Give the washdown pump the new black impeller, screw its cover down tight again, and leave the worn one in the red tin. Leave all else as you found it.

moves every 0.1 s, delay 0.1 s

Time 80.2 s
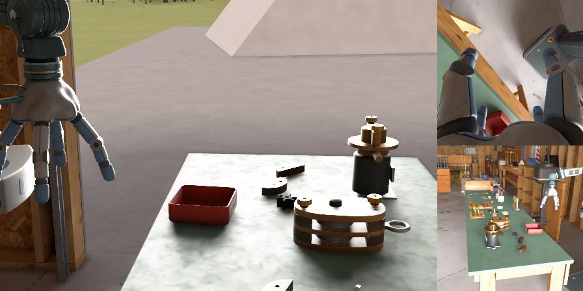C515 R430574487500600500490500599160t500407658i593500658m500593658r407500658e375491530

hold
R500497500
R500490500e500491500
R500482500e500482500
R500477500e500478500
R500477500e500479500
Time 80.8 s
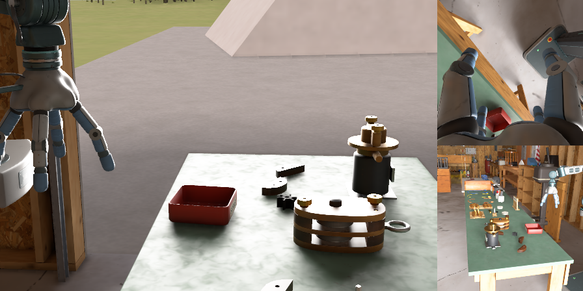C515 R430567487500600500490500599160t500407658i593500658m500593658r407500658e375485530

R500480500e500479500
R500488500e501483499
hold
hold
hold
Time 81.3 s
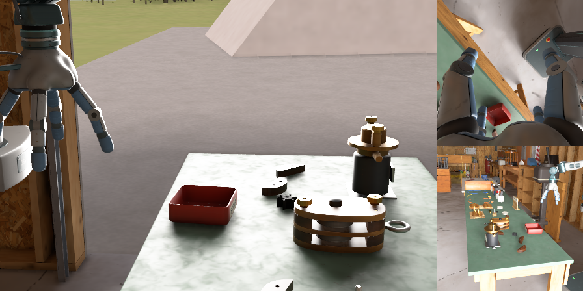C515 R430562487500600500490500599160t500407658i593500658m500593658r407500658e375479530

hold
hold
B502500499
B510500494
B522500487
B534499480
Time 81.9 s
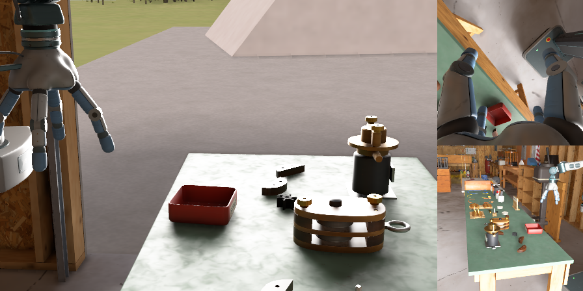C515 R432561486500600500491500600160t500407658i593500658m500593658r407500658e379479530

B544499475
B552499472
B558498469
B562498465
B563498465
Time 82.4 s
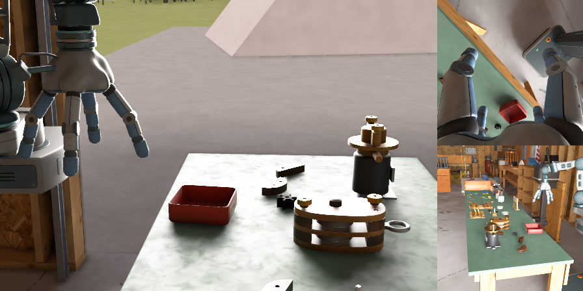C515 R450561478500600500502500600160t500407658i593500658m500593658r407500658e403479527

B561498467
B557498468
B551498473
B543499478
B533499483
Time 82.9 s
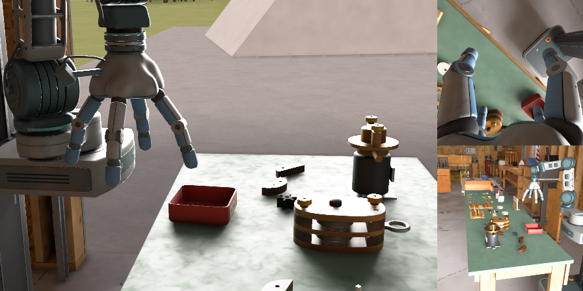C515 R469562467500600500514500599160t500407658i593500658m500593658r407500658e428479522

R499499501 B522500488
B510500495
hold
hold
hold
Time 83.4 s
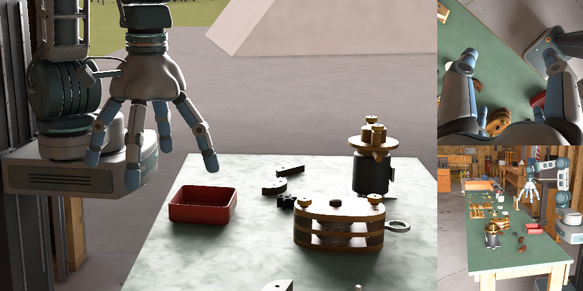C515 R474561465500600500517500599160t500407658i593500658m500593658r407500658e432479521

hold
R516498515500516500500t500509500i491500500m500491500r509500500
R533496530500532500500t500512500i488500500m500488500r512500500
R544495539500541500500t500511500i489500500m500489500r511500500
R546495541500544500500t500511499i490500499m500490499r510500499
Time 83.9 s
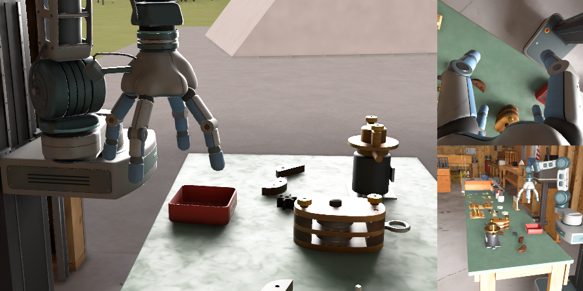C515 R483560473500600500546500589148t500417658i584500658m500584658r416500658e436478525

R546495542501546500500t500511500i489500500m500489500r511500500
R547495543501546500500t500510500i489500500m500489500r511500500
R547495543500546500500t500510501i485500501m500485501r515500501
R547494542500546500500t500503500i497500500m500497500r503500500
R547494542501546499500t500512500i483500500m500483500r517500500
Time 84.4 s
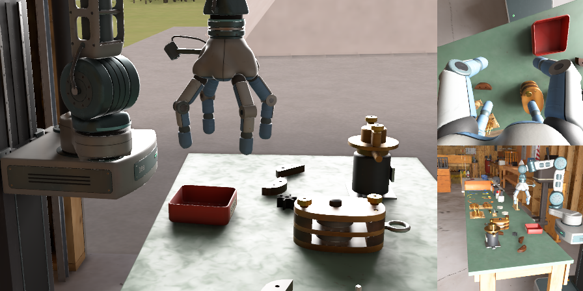C515 R508558495500600499597501524116t500432658i568500658m500567658r433500658e449478532

R547495542501546499500t500498499i503500499m500503499r497500499
R547495542500545500500
R547495542500545500500e535501511
R547495543500546499500
R546495541500546499500
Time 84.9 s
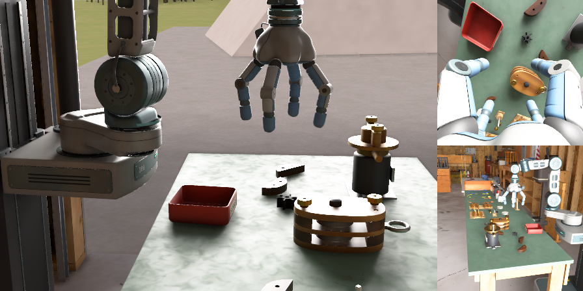C515 R534555518499600500583500444118t500431657i569500657m500569657r431500657e468479539

R547495542500546499500
R547495542500546499500
R547495542500546499500
R546495542500546499500
R547497542500546499500
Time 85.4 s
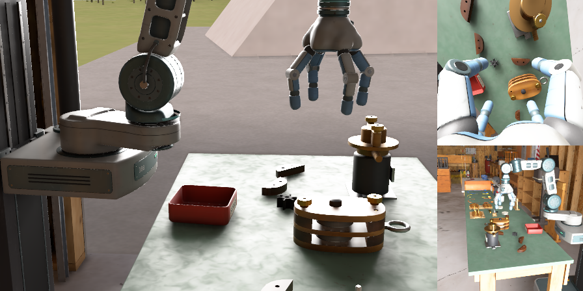C515 R559552540499600500512500401119t500431657i569500657m500569657r431500657e490482551

R547499542500545499500
R545503540500544499500
R541505537500539499500
R532506529500524499500
R522507519500509499500
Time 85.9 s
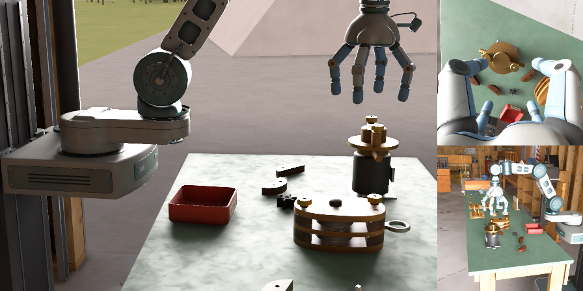C515 R582553561499600500440500420119t500431657i569500657m500569657r431500657e512492563

R514505511
R509503506
R504502504
hold
hold
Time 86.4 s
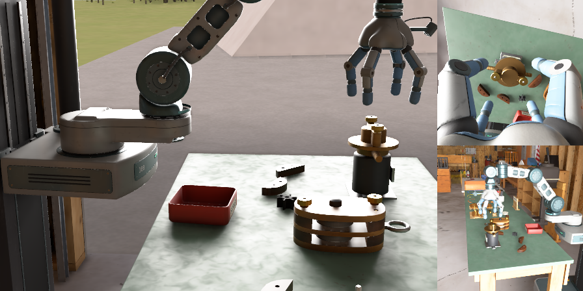C515 R588555566500600500437500423119t500431657i569500657m500569657r431500657e516495566

hold
hold
hold
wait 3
R498505510500508500500t500506500i495500500m500495500r505500500
R496512520500515500500t500513500i488500500m500488500r512500500
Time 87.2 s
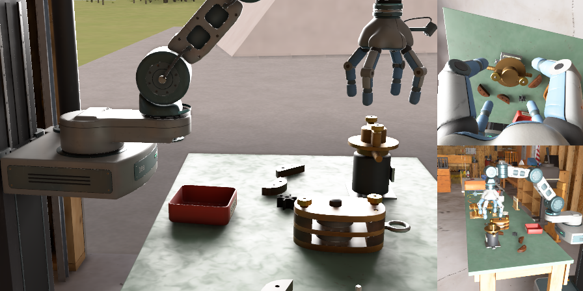C515 R588556567500600500433500425118t500432657i569500657m500569657r431500657e516495566

R495518524500518500500t500513500i488500500m500488500r512500500
R495521520500518500500t500512500i488500500m500488500r512500500
R497522512500514500500t500512500i488500500m500488500r512500500
R499520505500508500500t500512500i488500500m500488500r512500500
R499515500500504500500t500512500i488500500m500488500r512500500
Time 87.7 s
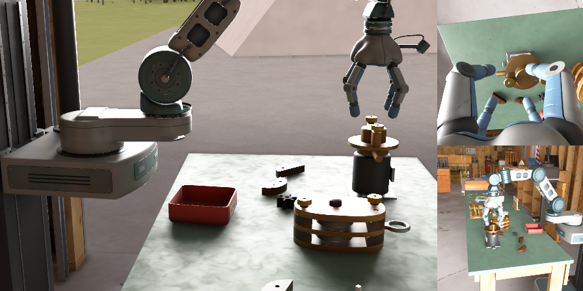C515 R586566576500600500416500446079t500452657i551500657m500551658r449500657e514494571

R499510499t500512500i488500500m500488500r512500500
R500505500t500512500i488500500m500488500r512500500
Rt500512500i488500500m500488500r512500500
Rt500512500i488500500m500488500r512500500
Rt500512500i488500500m500488500r512500500
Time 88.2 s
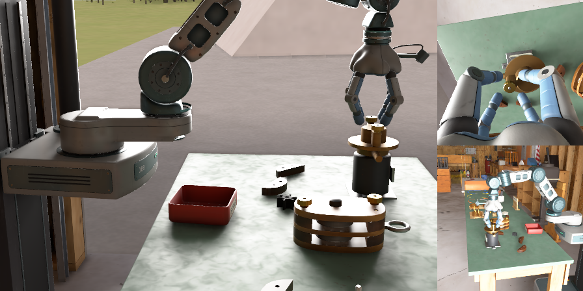C515 R586569576500600500415500447043t500471657i533500658m500533658r467500658e515494571

Rt500512500i488500500m500488500r512500500
Rt500505500i488500500m500488500r512500500
Rt500505500i495500500m500494500r505500500
R500500500500499500500t500499500i494500500m500494500r506500500
R500500500500498500500t500509496i489500494m500488494r513500494
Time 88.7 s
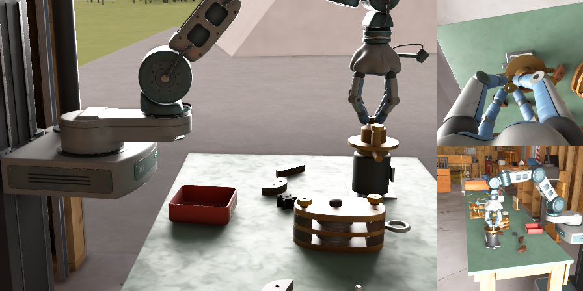C515 R586569576500600500416500446022t500480658i521500658m500522658r478500658e515494571

R500500500500494500500t500518490i475500485m500473484r527500484
R500500500500485500500t500519490i475500485
R500499500500473500500t500516491i478500487m500476486r524500486
R500499499500459500500r524500486
R500499499500448500500t500518490i476500485m500474484r527500484e500501491
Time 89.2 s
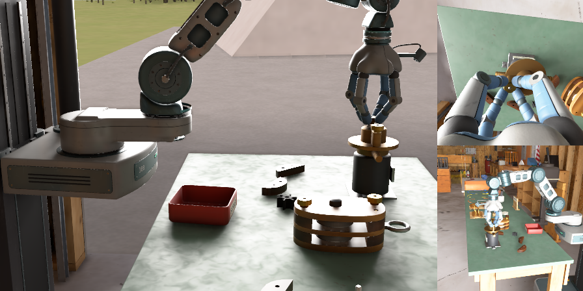C515 R586569576500600500443500418018t500482657i518500657m500519657r480500657e515494570

R500499499500444500500t500521488i472500481m500470480r531500480
R500499499501443500500t500523486i468500478m500466476r534500476
R500499499501443500500t500524485i467500477m500465475r535500475
R500499499500443500500r536500474
R500499499500444500500t500525485i466500476m500464474
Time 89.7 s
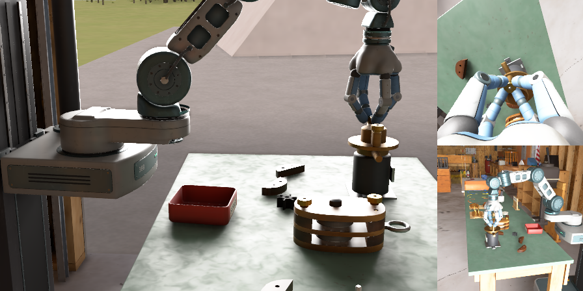C515 R586569576500600500543500409018t500482656i518500656m500519657r481500657e515495567

R500499499500444500500t500525484i465500475m500464473r537500473
R500499498501443500500
R500499498501443500500
R501499498500444500500m500463472r537499472
R501498499500444500500t500526484i465499474r538499472
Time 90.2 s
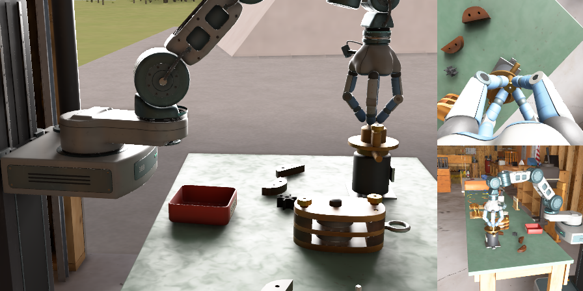C515 R586569576500600500600500491017t500482656i518500656m500519657r481500657e515496565

R501498499500443500500i464499474r538499472
R501499499500443500500i464499474r538499472e499506494
R501499499500444499500i464499474r538499472
R501499498500444500500
R501499499500443500500
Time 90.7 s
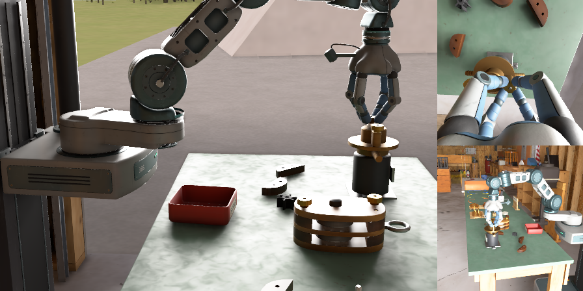C515 R586569576500600500558500582017t500482656i518500656m500519657r481500657e515498562

R501499499500443500500
R501499500500443500500
R501499500500443500500
R501499500500443500500i465499474r537499472
R501499500500443499500
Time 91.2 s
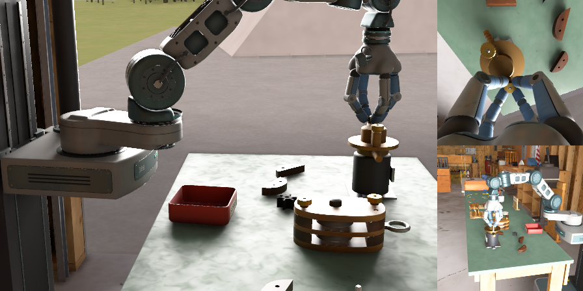C515 R586569576499600500457500590017t500482656i518500656m500519657r481500657e515500561

R501499500500444499500e500506496
R501499500500444500500i465499474m500462472r538499472
R501499500500443500500
R501499500500448500500
R500499500500464500500i465499474r538499471
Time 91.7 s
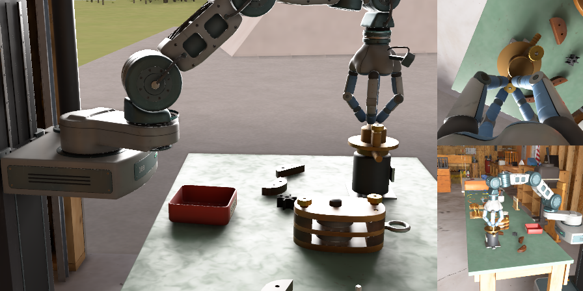C515 R586569576500600500401500511017t500482656i518500656m500519657r481500657e516502560

R500499500500479500500i465499475r538499472
R502498500501486500500t500525484i465499475m500463472r537499472e502511493
R501499500501487500500t500520489i473499483m500470480r530498480
R500499500500487499500i472498482m500469479r531498480e503533489
R500499500500487499500t500523487i468499478m500465475r535499475
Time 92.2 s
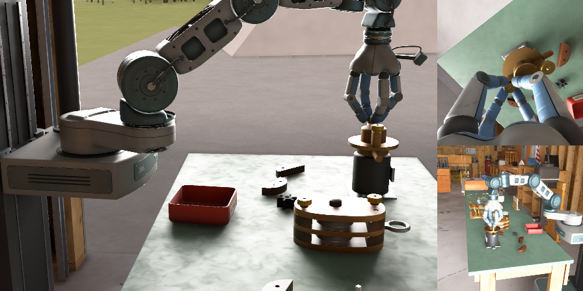C515 R586569576499600500402499480018t500482656i518500656m500519657r481500657e517510557

R500499500500487499500t500525484i464499474m500461471r538499471
R500499500500488500500t500526484i464499474r539499471
R500499500500491500500i464499474r538499471
Ri464498474r539498471
Rt500525485i465498475r538498472
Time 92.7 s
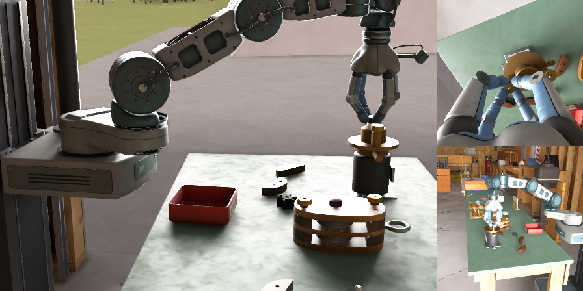C515 R586569576500600500407500463017t500482656i518500656m500519657r481500657e518514555

Rt500520489i472498482m500468479r531498479
Rt500518491i475498485m500471482r528498482
Ri475498485r529498482
Ri475498485r529498482
R500498500t500518490i475498485m500472482r528498482
Ri476498485r528498482
Ri475498485r528498482
Rt500521489i472498482m500468479r532498479
Rt500523486i468498478m500465475r535498475
Rt500516492i478499487m500475485r525499485
R500498500500501500500t500504498i495500497m500494497r506500497
R500498500500504500500t500498500i502500500m500502500r498500500
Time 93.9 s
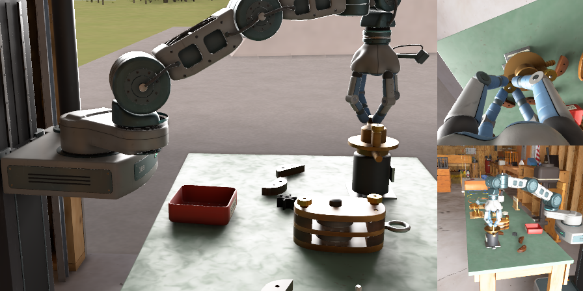C515 R586569576500600500407500463019t500482657i518500656m500520657r480500657e518513555

R500498500500508500500t500496500i504500500m500504500r496500500
R500499500500517500500t500494500i506500500m500505500r494500500e502497499
R500500501500535500500t500493500i507500500m500506500r494500500e504498498
R500501500500551500500i505500500m500504500r496500500
R499501500500558500500i503500501m500502500
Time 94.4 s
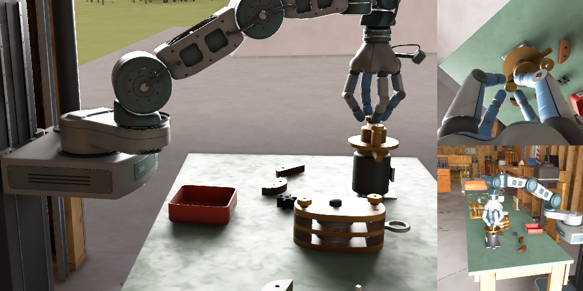C515 R586569576500600500401500512034t500474657i526500657m500527657r473500657e518513555

R499500501500559500500t500499501e494492508
R500499500500557500500e494477512
R500499501500555500500e497479508
R500500499500556500500
R500500498500558500500
